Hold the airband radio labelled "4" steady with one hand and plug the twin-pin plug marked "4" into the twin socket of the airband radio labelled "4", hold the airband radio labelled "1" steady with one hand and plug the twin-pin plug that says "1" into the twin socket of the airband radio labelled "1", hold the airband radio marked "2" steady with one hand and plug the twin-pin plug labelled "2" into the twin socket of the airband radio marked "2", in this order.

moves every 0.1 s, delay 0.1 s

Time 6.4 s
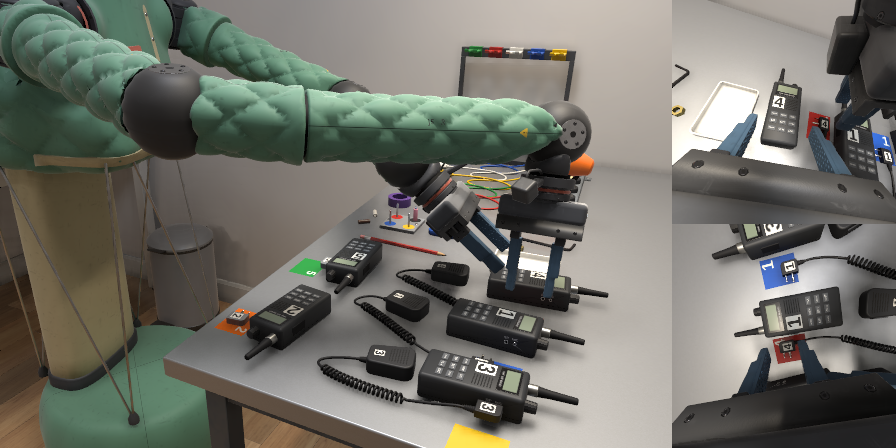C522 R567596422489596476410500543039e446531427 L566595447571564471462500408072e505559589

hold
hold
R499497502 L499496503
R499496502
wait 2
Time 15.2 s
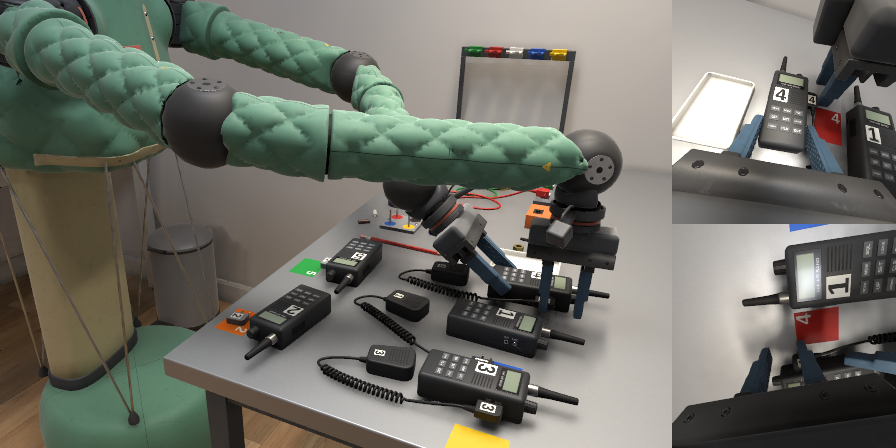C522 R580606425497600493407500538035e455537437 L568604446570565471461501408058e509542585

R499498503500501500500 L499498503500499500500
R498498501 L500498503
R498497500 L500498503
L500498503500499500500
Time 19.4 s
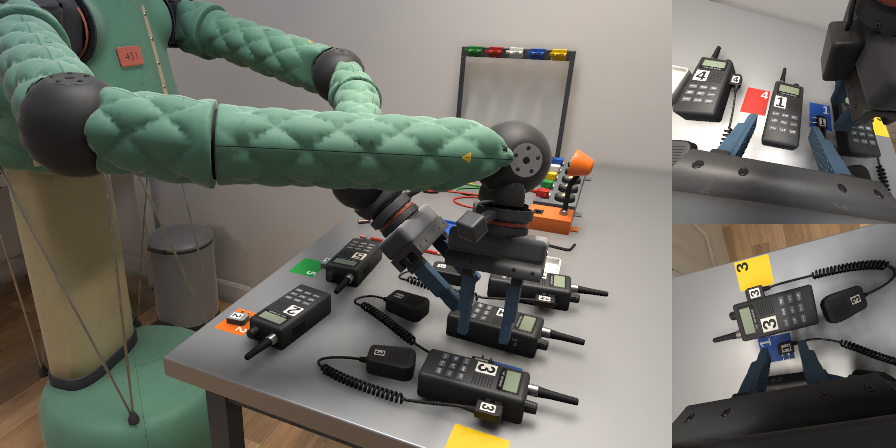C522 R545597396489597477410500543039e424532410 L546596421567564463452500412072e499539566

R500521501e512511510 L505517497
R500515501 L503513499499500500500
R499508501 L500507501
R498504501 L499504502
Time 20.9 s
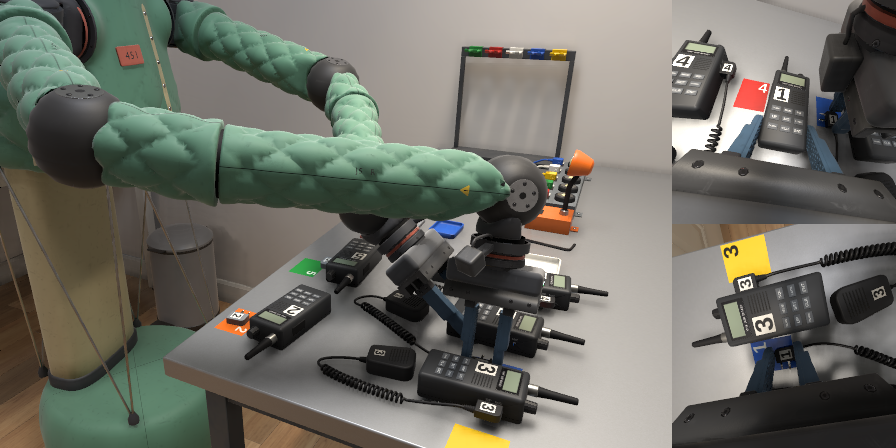C522 R545608396489597477409500542027e425535411 L548605419567564463452500412058e496544564

R499492501 L499498501500500500490
R503489503500501500500
R509489505500503500500
R513493506500504500500
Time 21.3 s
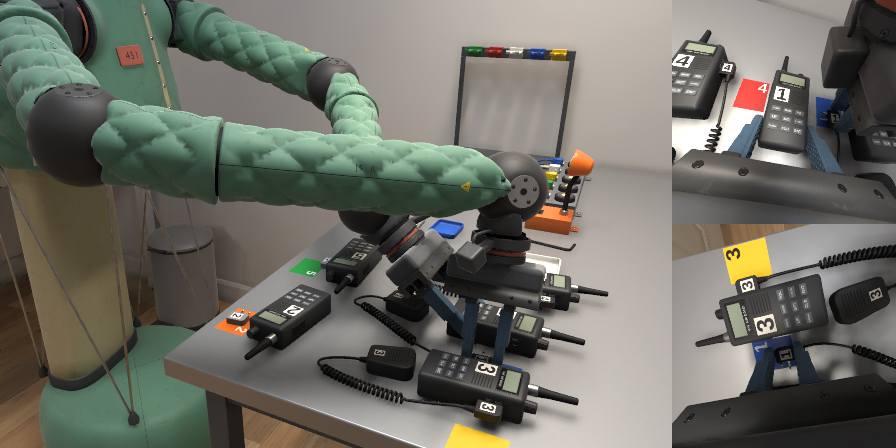C522 R546606396489597477410500543027e425535411 L548605419567564463452500412058e496544564

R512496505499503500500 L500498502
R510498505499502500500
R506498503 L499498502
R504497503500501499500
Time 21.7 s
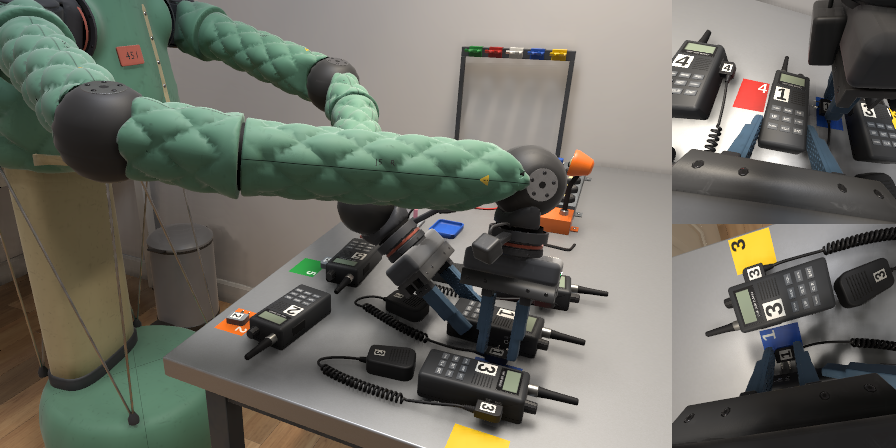C522 R551605398487596477412500547027e431535415 L548605419567564463452500412058e496544564

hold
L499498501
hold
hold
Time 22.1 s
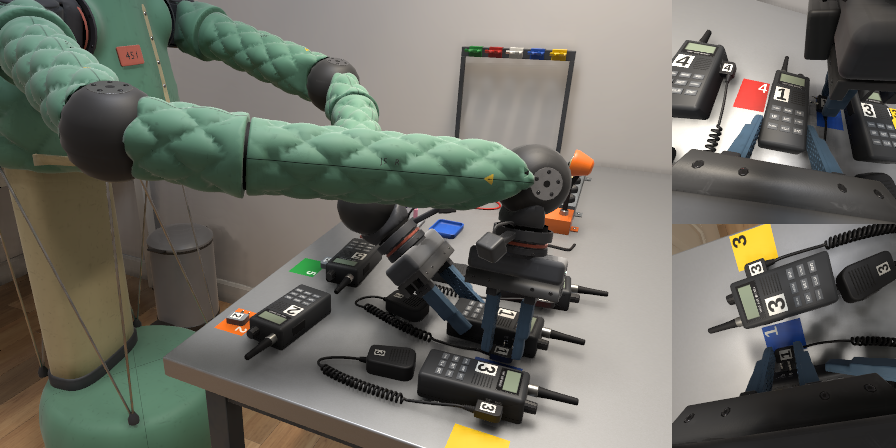C522 R552605398488597477412500548027e432535416 L548605419567564463452500412058e496544564

hold
R499498501
hold
L498498501
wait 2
R500497502496500503500 L499498501
R500497502492501506500
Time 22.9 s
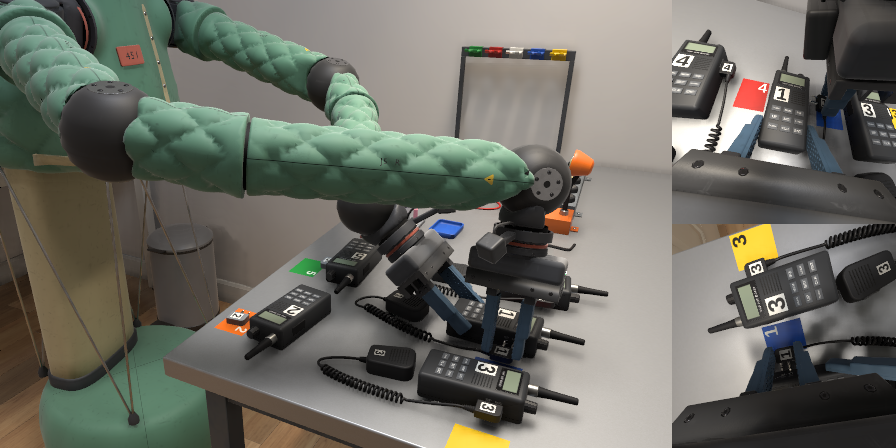C522 R552605398488596477412500548027e432535416 L548605419567564463452500412058e496544564

R501497503489501507500
R501497503490500507500
R500497503493500505500
R500497503497500502500 L499498501
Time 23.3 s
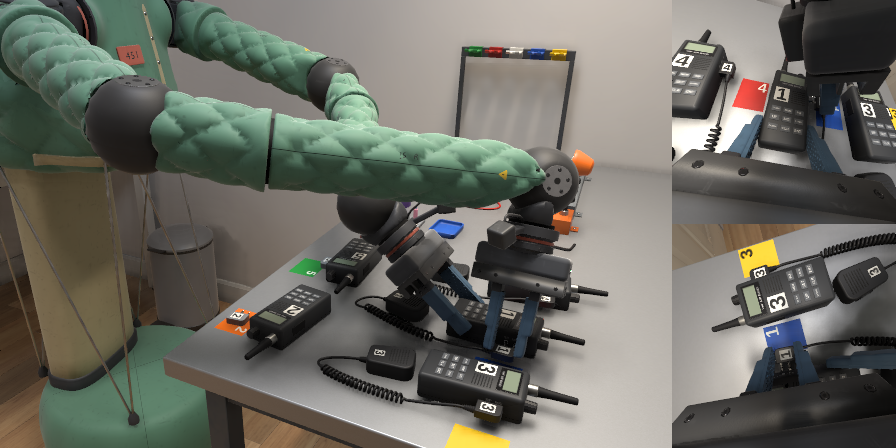C522 R553604399479592466412498548027e438534420 L548605419567564463452500412058e496544564

R500498503
R500498504
R501498505 L499498501500501500500
R501498505 L498498500
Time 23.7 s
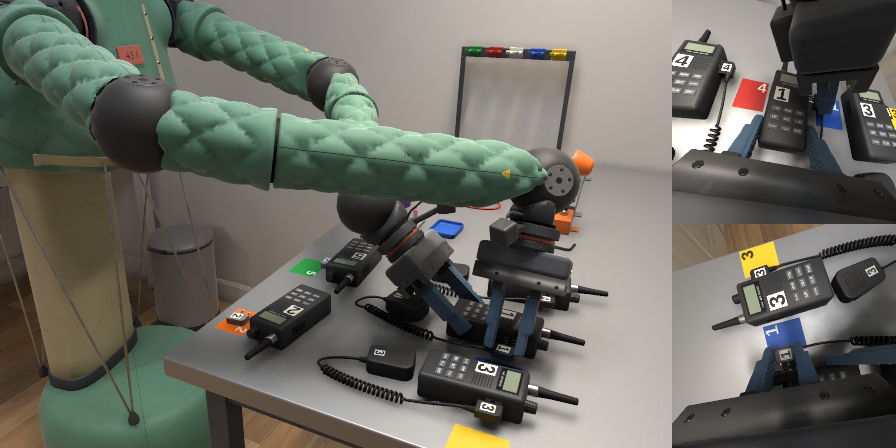C522 R553604400478590463412498548027e439534421 L548605419567564463452500412058e496544563

R502498506 L498498499500502500500
R502498506 L497498498
R502498506501500499500 L497498498500503500500
R501498506
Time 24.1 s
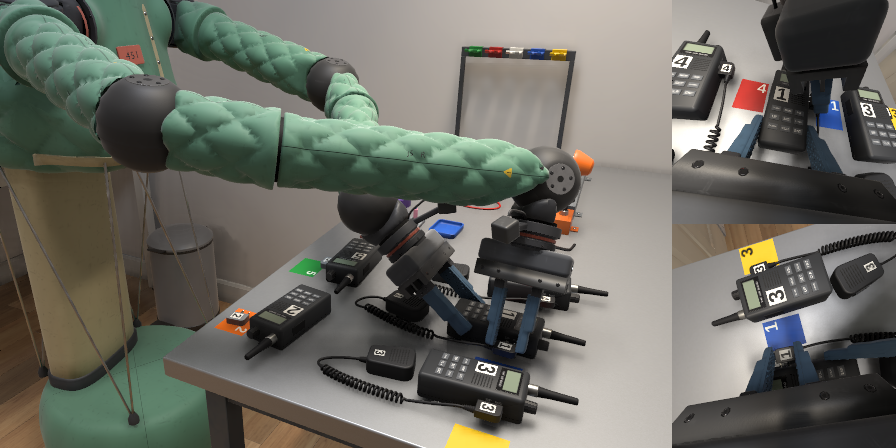C522 R554604401477590463413498549027e440534422 L548605419567564463452500413058e496544563

R500498504 L497498500499502500500
R500498503 L498498501499500500500
R500498502500500500500
R500498502500500500500 L498498501
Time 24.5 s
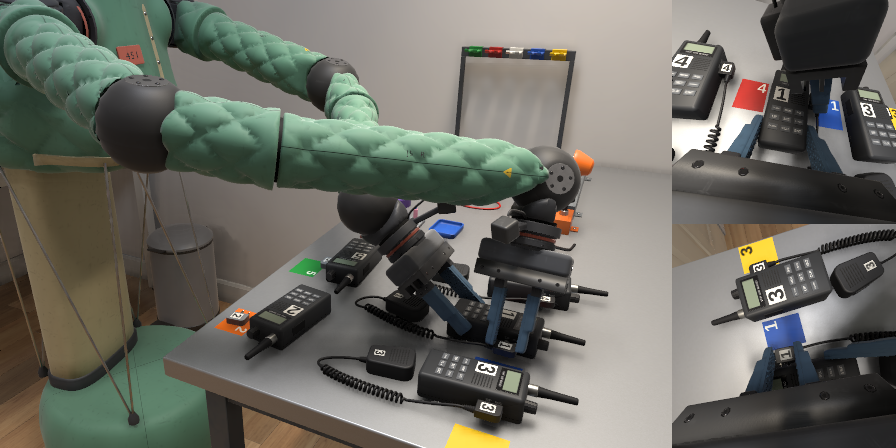C522 R554604401478590463412498548027e440534422 L548605419567564463452500412058e496544563

hold
hold
R498498501500500500500 L498498501
hold
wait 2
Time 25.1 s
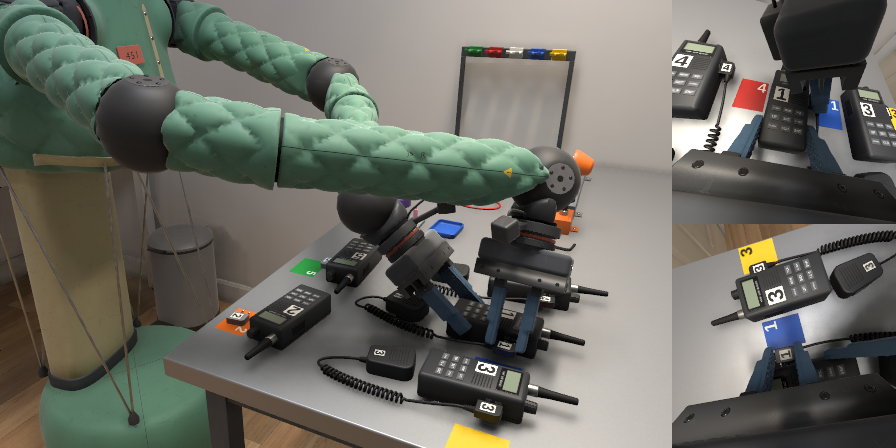C522 R554604401477590463413498548027e440534422 L548605419567564463452500413058e496544564

R499498501500500500510
R499498502500500500509
hold
hold
R499497500
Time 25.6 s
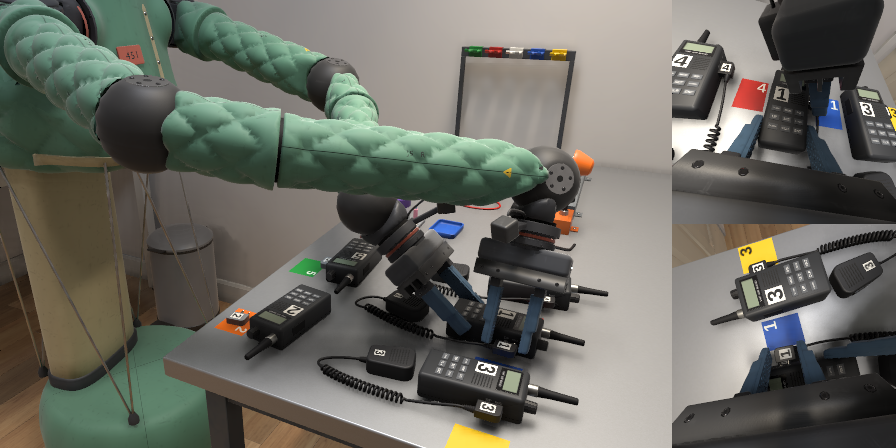C522 R554604401477590463413498548036e440534422 L548605419567564463451500413058e496544564

R497496496504500497500 L500498502
R494495490509500493500
R494497486509500493500
R501500490 L499498501
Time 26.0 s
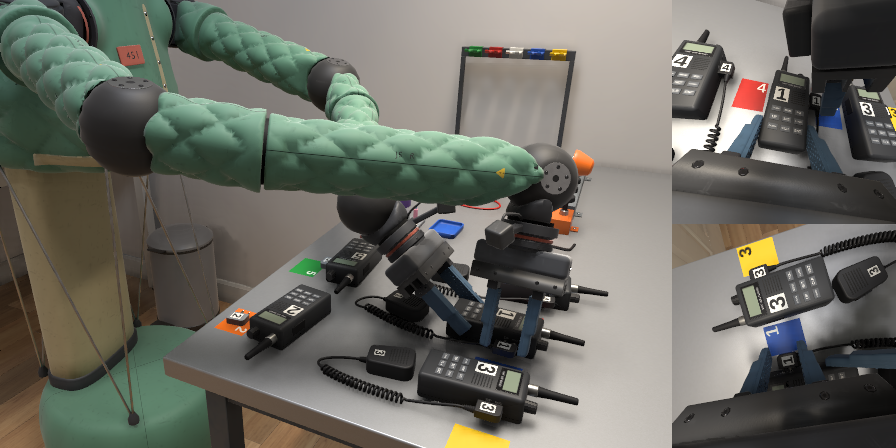C522 R552604398483594470413499549036e436534419 L548605419567564462451500413058e496544564

R509502494501500499500
R513502496 L500498502
R510501498
R505499502 L499498500500501500500
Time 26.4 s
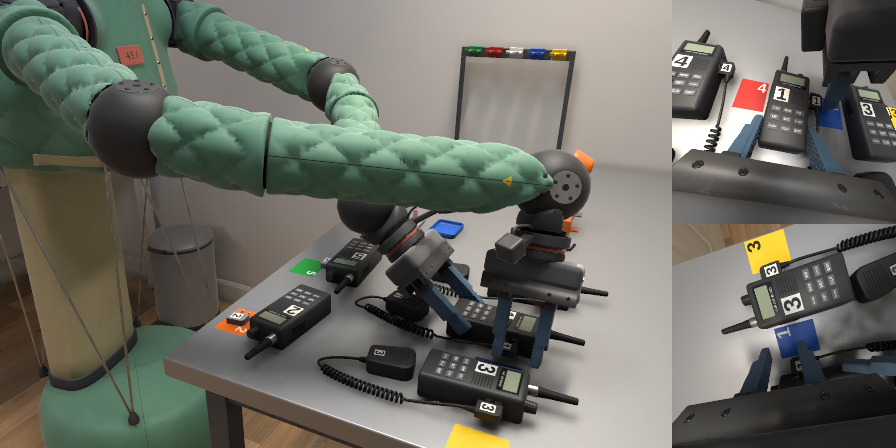C522 R556605395484595472413499548036e438535420 L548605419567564462451500413058e496544564

R502498504500500499500 L497498498500502500500
R501498505501500499500 L495498496500504500500
R501498506 L494498494500505500500
R502498508 L494498493499506500500
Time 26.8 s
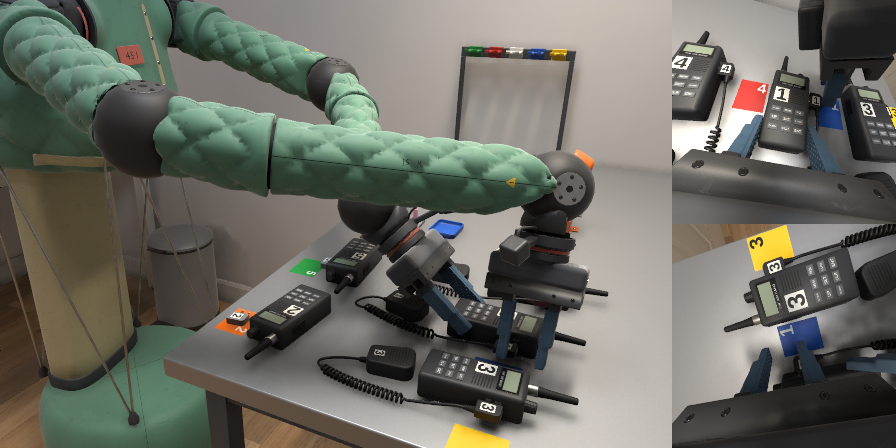C522 R557606395485595473413500549035e439536422 L548605419567564462451500413058e496544564

R503498509501500499500 L493498493499506500500
R504498511 L493498493
R503498510 L493498493499506500500
R503498510
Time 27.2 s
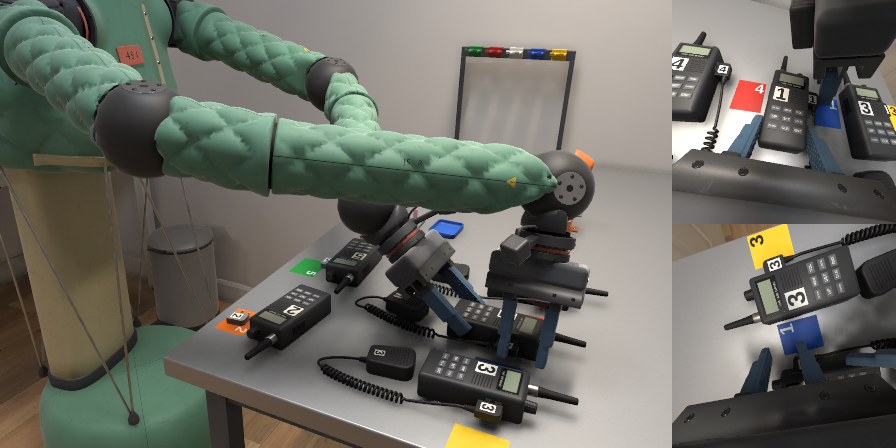C522 R557606396485595472412500548035e439536422 L548605418566564462450501413058e496544563

L494498495499505500500
R502498508 L496498498498503501500
R500497506501501500500 L497498500498501501500
R499497504500501500500 L499498503499500500500
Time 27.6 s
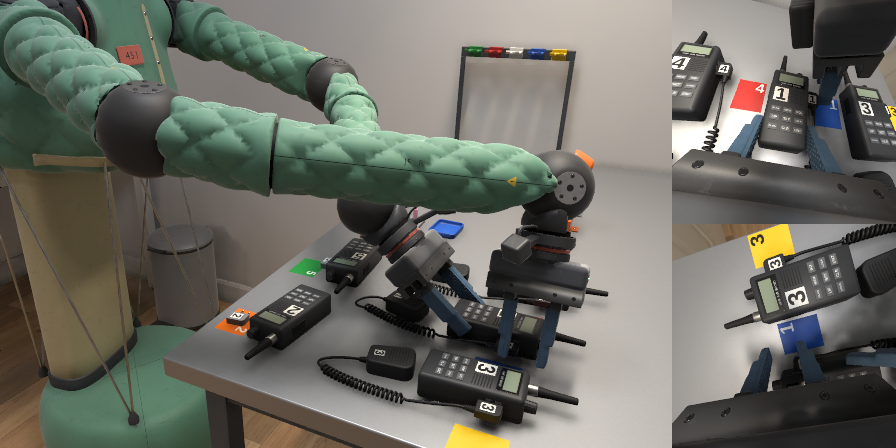C522 R558606396485595472412500548035e440536422 L548605418566564462450500413058e496544563

R498497503 L499498503500499500500
R498498500 L500498503
R498498499
hold
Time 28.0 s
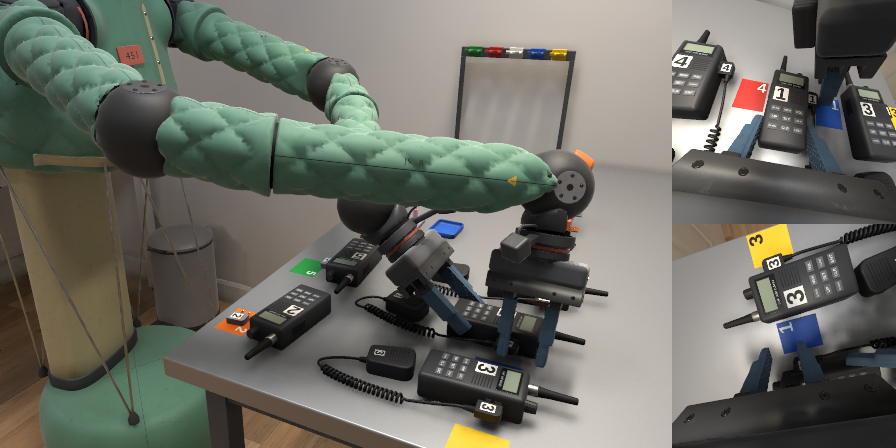C522 R558606396484595472413500548036e440536422 L548605419567564463451500413058e496544564

hold
hold
R499497502500500500503 L499498501500500500514
hold
R499498501
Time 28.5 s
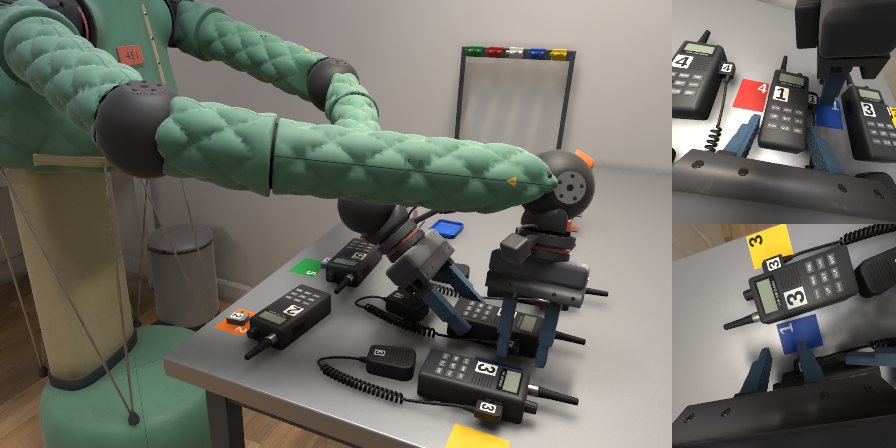C522 R557605396484595472413500549036e439536422 L548605419567565463451500413064e496544564

hold
R498495501 L499495502
R499487502 L499489502
R497477500 L498482502
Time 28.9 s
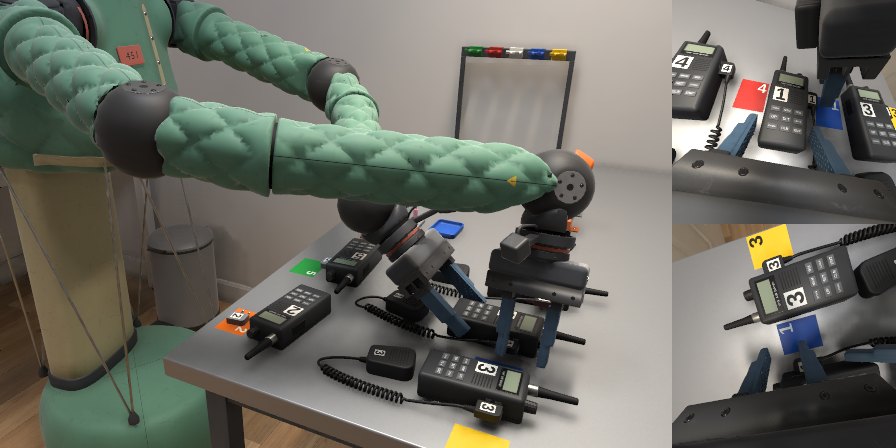C522 R557605396484595472413500549039e439536422 L548604419567565463451500413072e496544564

R491468494501499500500e501488499 L496476505500502500500
R483462487502499499500 L493473510502506501500
R474459483503499499500 L488472517504512503500
R466460482503498499500 L482472522505516505500
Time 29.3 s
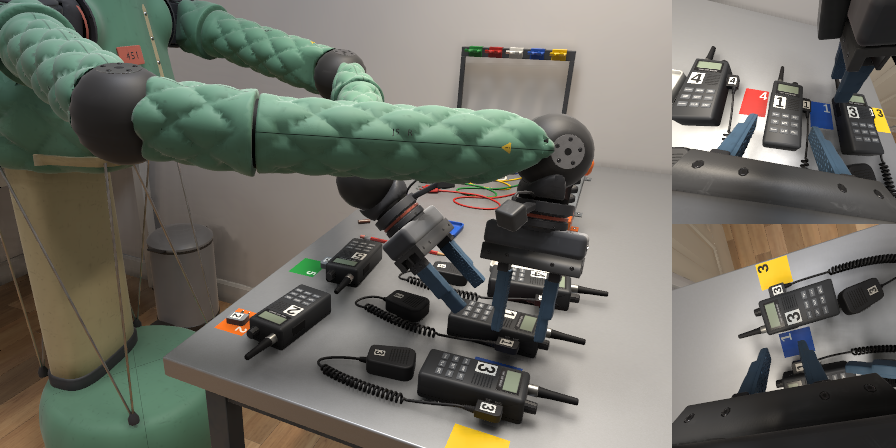C522 R554594393485595473412500548039e435530417 L547597421565565461448501414072e500540568

R459463483503498499500 L480474526505518505500
R456466487504498499500 L477475525505519504500
R452470491504499499500 L475477525505520504500
R450474494504499499500e458493479 L473477524504520504500e514486527
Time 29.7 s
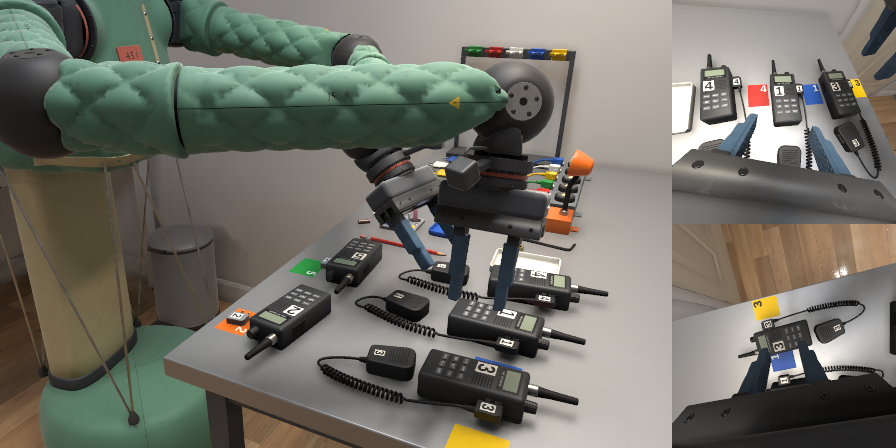C522 R537578386488597478411499545039e418525406 L538585431549572451427503432072e510533583

R448477498504498499500 L472478524504520504500e512488526
R446479501504498499500 L469479523503520504500e510492525
R446484505504498499500 L468481522502519503500
R445487507504498499500 L466483521501520503500
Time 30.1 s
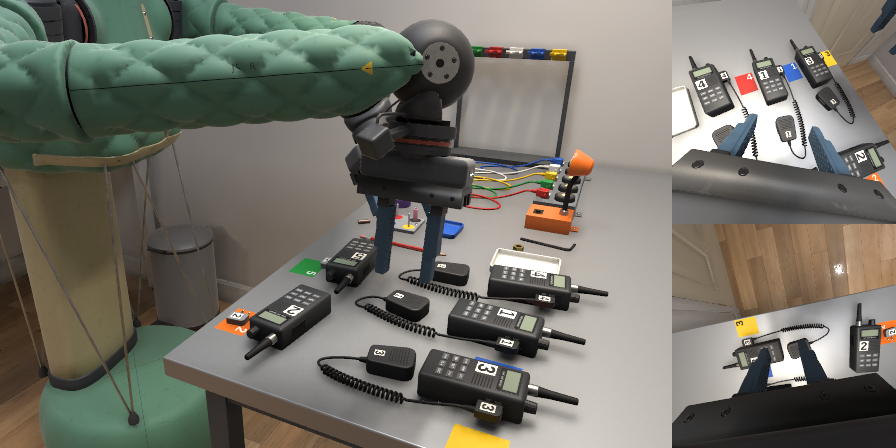C522 R515569385491598482410499543039e396521396 L526577440531576443411502454072e516526596

R445491511504498499500 L463486519501520503500
R446495513504499499500 L462488518500520503500
R445499516504499499500 L460491516500520502500
R446502520504498499500e454498495 L457495513499521502500
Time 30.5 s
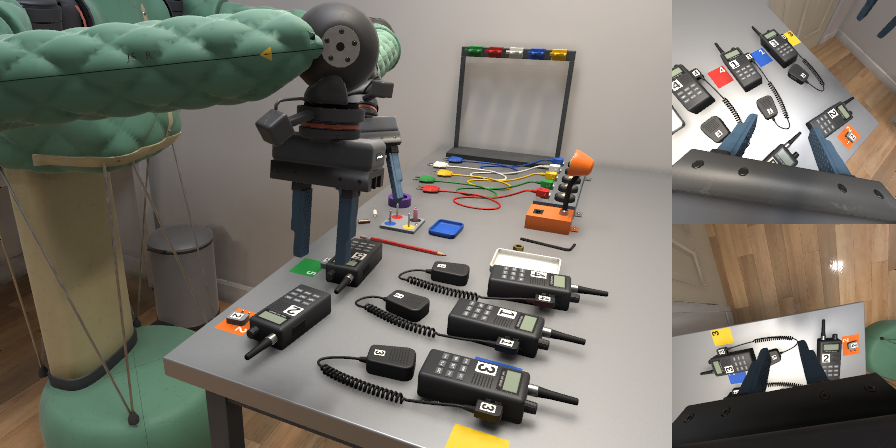C522 R493567389493599486409499541039e373521390 L512571448512577438402500480072e519525607

R447506523504498499500e455496497 L456502508498521502500
R451511526504498499500 L459509501497520502500
R456517529504498499500 L466517493497519502500
R461523532504498499500 L473523485496519502500
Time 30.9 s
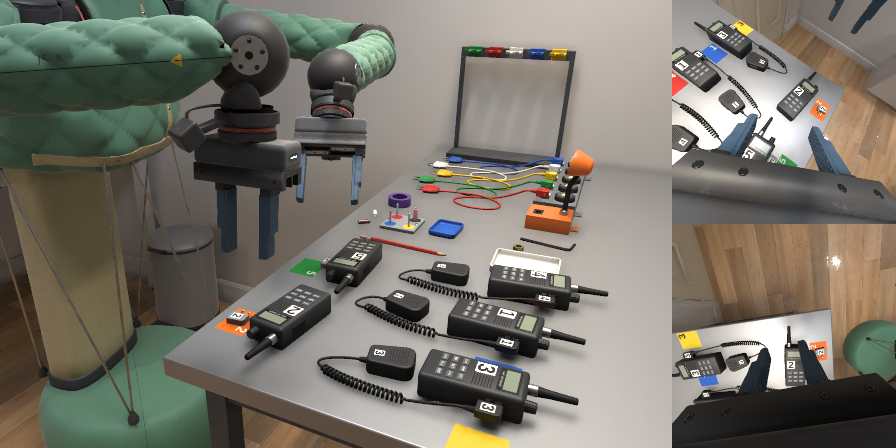C522 R472570398496599491407500538039e351519389 L495573450493576435400498509072e520529611

R468529536504498499500 L482528480495520502500
R477534538504498499500 L490528477494519502500
R488539539504498499500 L497528476493519501500
R498539536503499499500 L501526477493517501500
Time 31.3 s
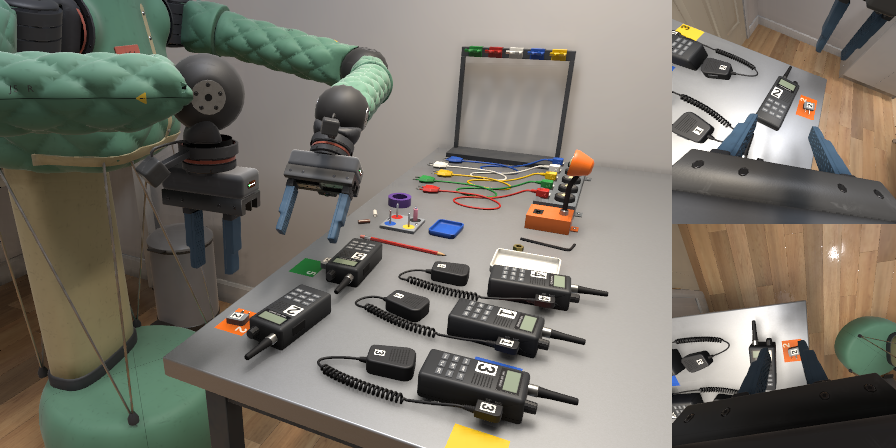C522 R460583413498600496406499535039e338519390 L488585441473571435407497536072e516542604

R506534531503499499500 L503521480493515501500
R509525523502499499500 L503515485495511501500
R507516515502499499500 L502509491496508500500
R503508509 L501504495
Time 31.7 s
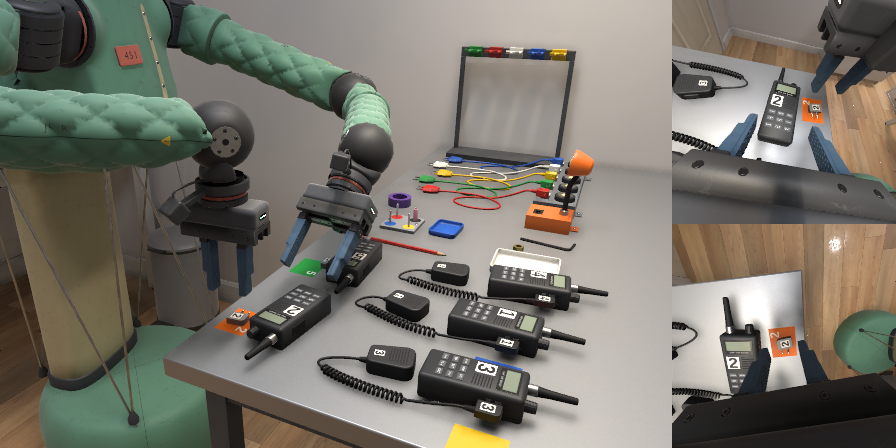C522 R463597423499600499406499534039e343523390 L490594433459565436416499554072e509556595

R501503505 L500501498499502500500
R501500503
hold
hold
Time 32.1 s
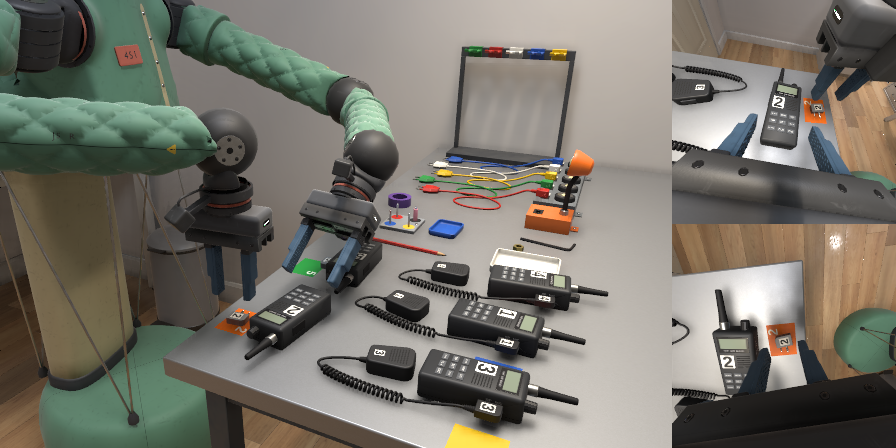C522 R464599425499600500406499533039e344524390 L490595432457564437417500556072e507559593

hold
R499505501500500499500 L498504499
R500513501 L496511496
R500519501e509505500 L495517495499499499500
R500520501e510504500 L496517495
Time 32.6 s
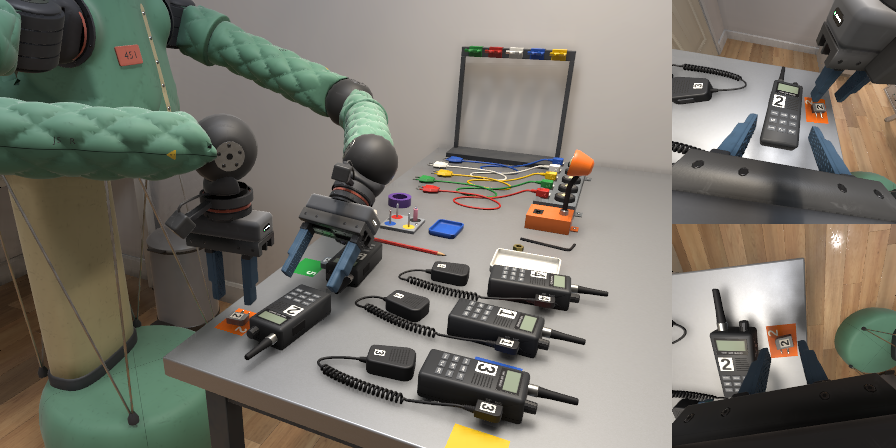C522 R464601425500600500406500533039e344524390 L490598431457564437417499556072e506560592

R499516501 L497515497
R499510501 L498508499
R499504501 L499504501
R499502502 L499501502
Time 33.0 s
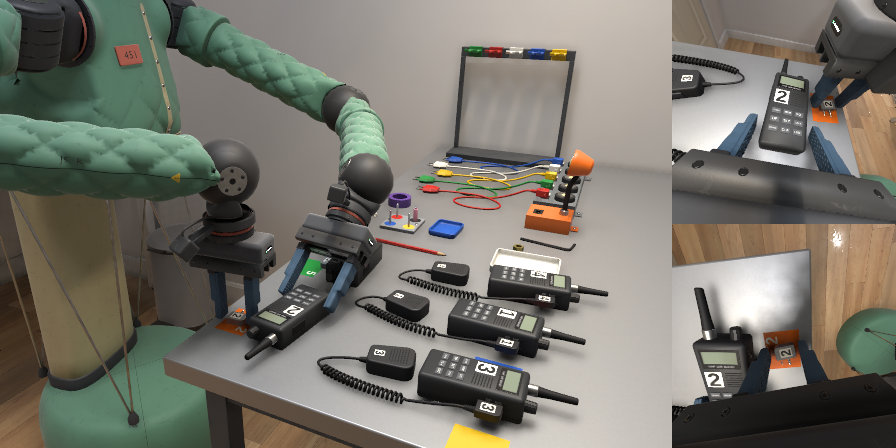C522 R464608425500600500406500533039e346525390 L489604429458564436417501555072e504563591

hold
hold
hold
R500498501500500500461 L500498501500500500460
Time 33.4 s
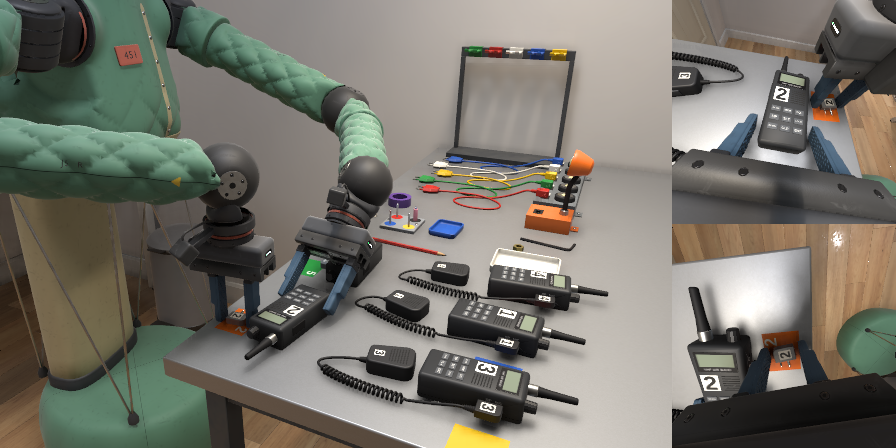C522 R464610425500600500406500533039e346525390 L489605429458564436417501555072e504564591

L500498501500500500460
L499498501500500500460
L499498501500500500490
L499498501500500500490
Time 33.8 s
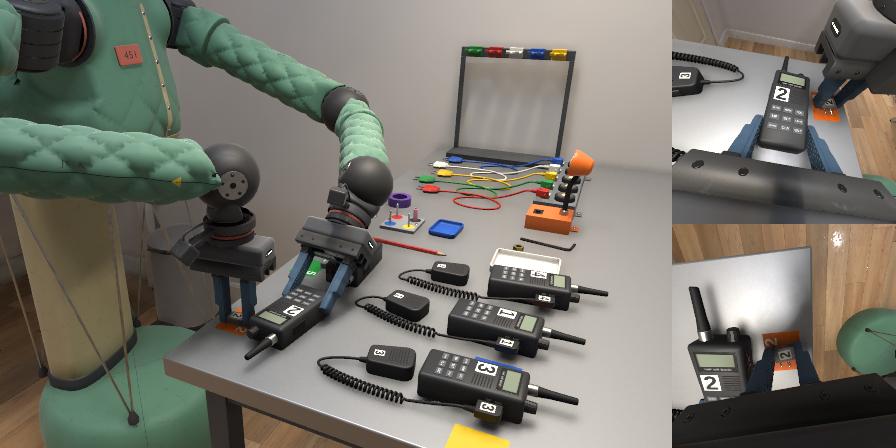C522 R464610425500600500406500533027e346525390 L489605429458564436417501555058e504564591

L499498501500500500490
R499494501500501500500
R499487501500504500500
R500484502500511500500
R500488502500520500500
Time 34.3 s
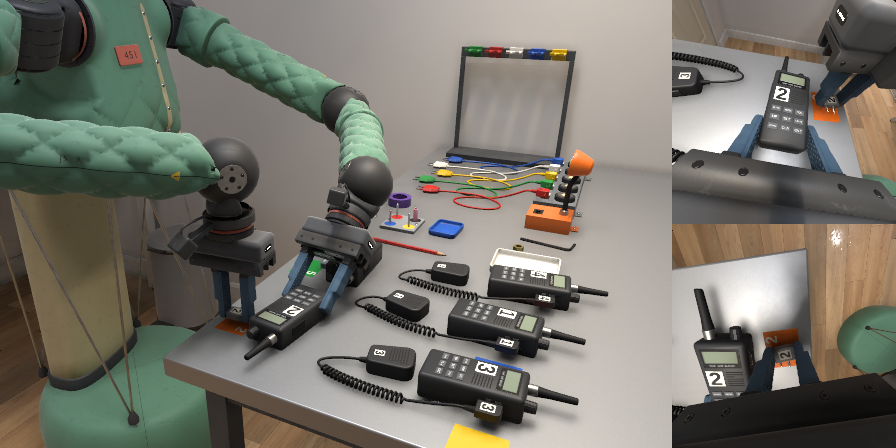C522 R464607425500600500407500537027e346525390 L489605429458564436417501555058e504564591

R500494502500526500500
R500497502500528500500
R500497503500529500500
R500497503500529500500
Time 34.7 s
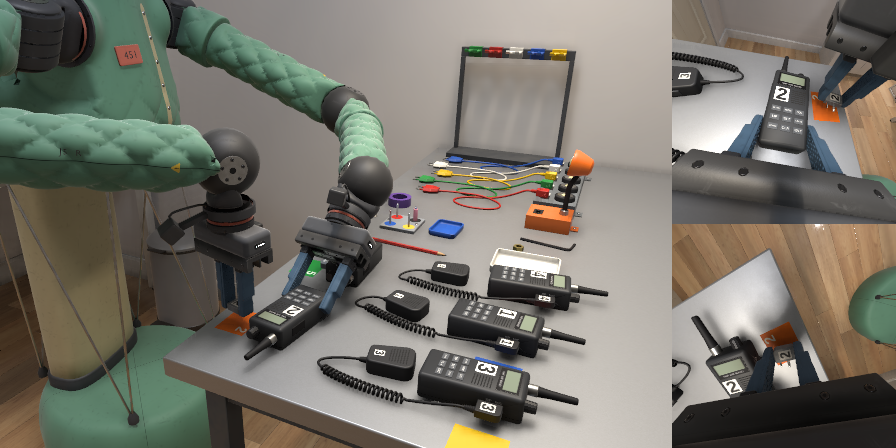C522 R464605426500600500427500568027e345525390 L489605429458564436417501555058e504564591

R500498503500528500500
R501499502500528500500
R501499502500528500500
R501499502500529500500e508502500
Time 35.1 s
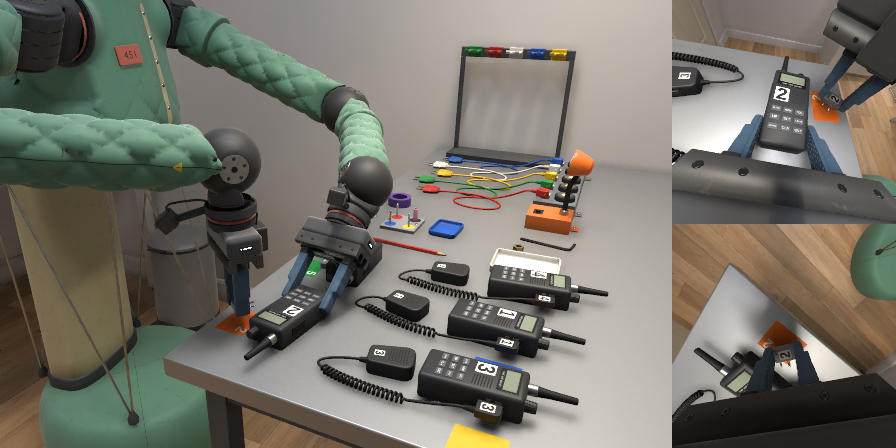C522 R465605426500600500460500592027e346526390 L489605429458564436417501555058e504564591

R500499503500529500500
R500498503500528500500
R500499503500528500500
R501499502500529500500
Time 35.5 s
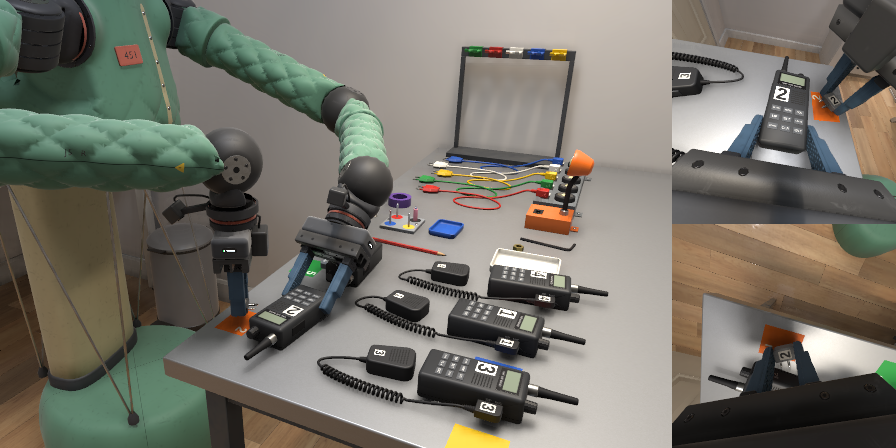C522 R465605427500600500500500600027e347526390 L489605429458564436417501555058e504564591

R501499502500528500500
R502499502500528500500
R502500502500526500500
R503500501500522500500e509502500
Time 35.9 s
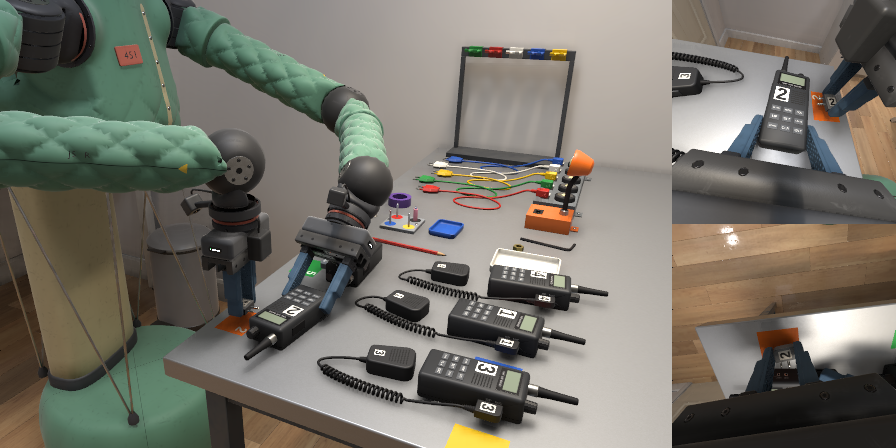C522 R466606427500600500540500592027e347526390 L489605429458564436417501555058e504564591

R503500499500515500500
R504499498
R503500499
R502499499499500500500
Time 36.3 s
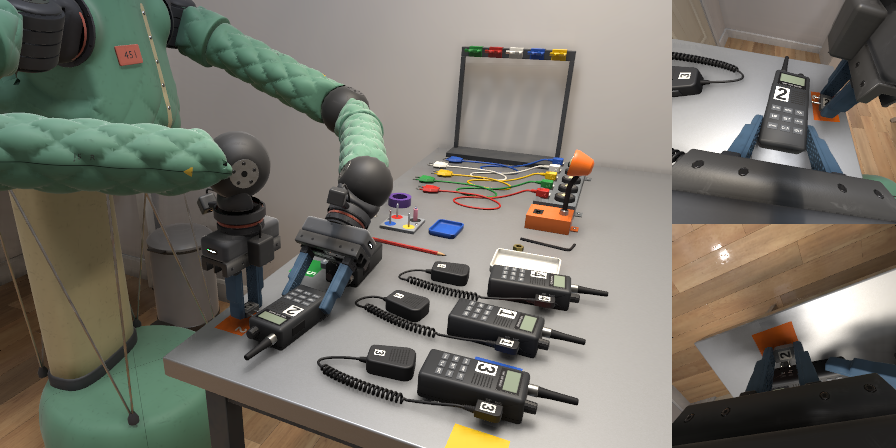C522 R467606427500600500555500583027e349527390 L489605429458564436417501555058e504564591

hold
R500498501
hold
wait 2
R501498500
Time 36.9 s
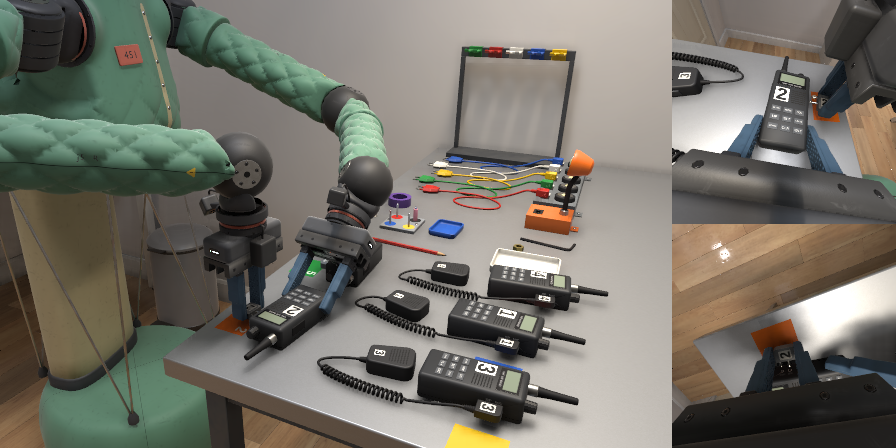C522 R468606426500600500555500583027e350527390 L489605429458564436417501555058e504564591

R502498499501501500500
R502498499
R502499499
R502498499
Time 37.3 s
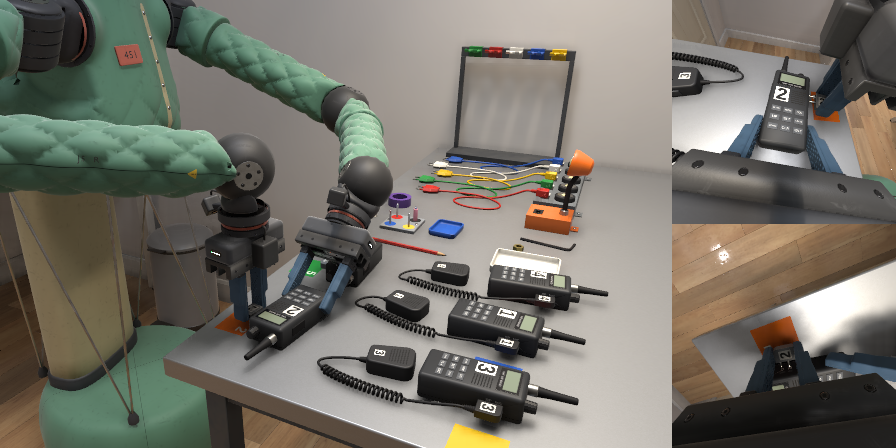C522 R469607425500600501556500583027e350527390 L489605429458564436417501555058e504564591

R503498499 L499498502500501500500
R504498499 L498498503500502500500
R504498499499500499500 L496498503500502500500
R503498498 L496498503500503500500
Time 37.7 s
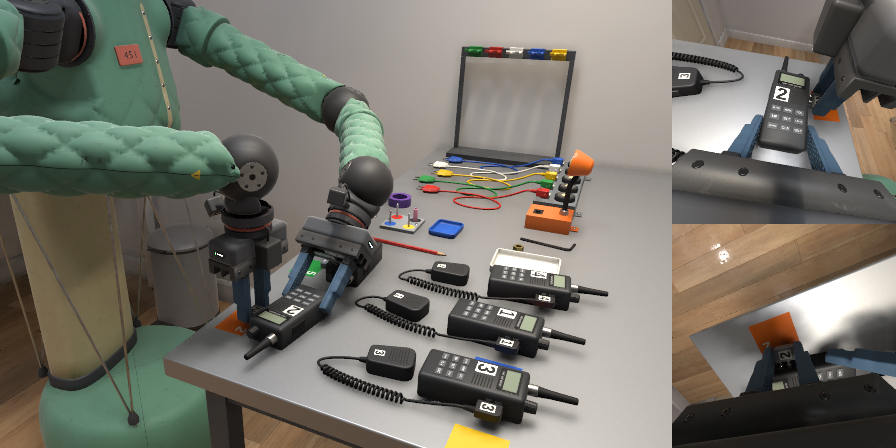C522 R470607425499600501556500583027e351527390 L489605429457564436417501556058e504564591

R503498498 L495498503
hold
hold
hold
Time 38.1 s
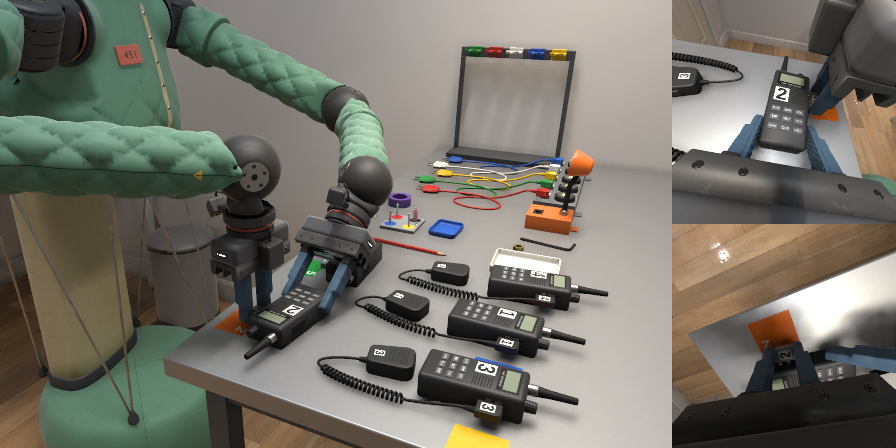C522 R471607424499600501556500583027e352527390 L489605429458564436417501556058e504564591

R502498499499500498500 L495498503501504500500
R503498498498500498500
L494499504501505500500
R504498498
R504498498499500498500 L493499505501506500500
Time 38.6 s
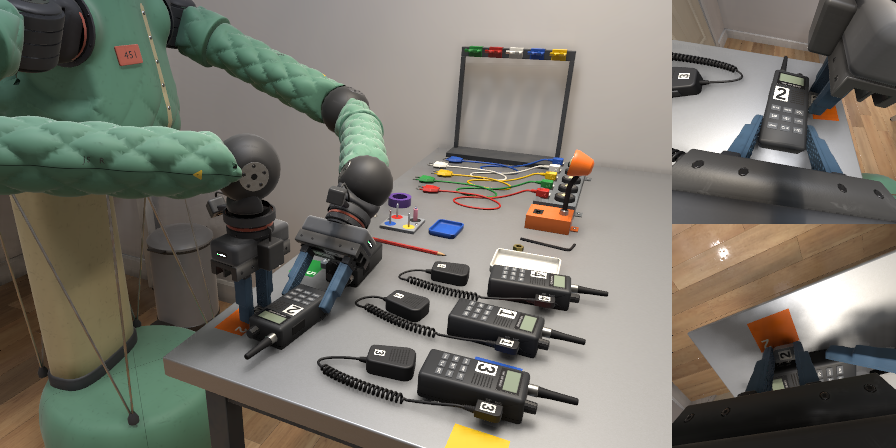C522 R471607424500600500556500583027e352528390 L489605430457564436417501556058e504564591

R504498498
R503498498 L493499504501506500500
R504498497499501498500
L493499504
R505498496
